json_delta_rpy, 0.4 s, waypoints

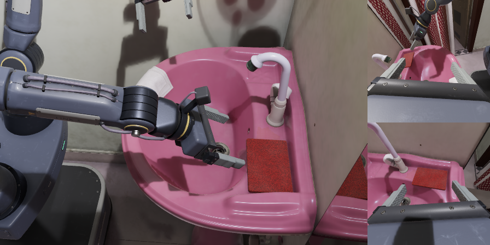R 655 -120 125, 78 21 -59, 27 -96 0, 110. L 494 154 221, 17 -90 -39, -92 -1 -39, 110. Camera 593 -615 765, -4 64 -77, 100 7 0

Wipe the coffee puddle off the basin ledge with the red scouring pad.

{"done": true}
